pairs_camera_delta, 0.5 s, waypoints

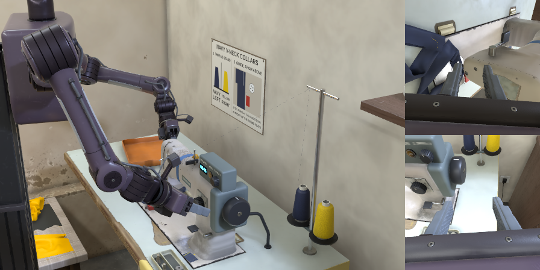R -16 179 1368, 65 33 69, 62 30 -73, 60. L -99 76 1995, 22 90 -38, 20 -43 -88, 32. Base. Camera 1724, -1 -93 -38

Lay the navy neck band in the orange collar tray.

R: position x=+0 y=+0 z=+0 | L: position x=-53 y=+16 z=+17 rotation rx=+18.9 ry=-6.2 rz=+5.7 | base forward=+0 left=+0 turn_left=+0.0
